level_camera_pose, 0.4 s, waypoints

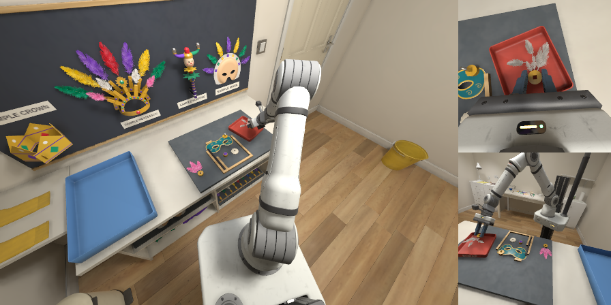R 141 632 751, -31 77 55, 86 -1 51, 29. Camera 708, 0 77 64, 100 0 0
R535658438469577555586499551029

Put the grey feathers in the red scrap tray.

R535665438469578555586499551024
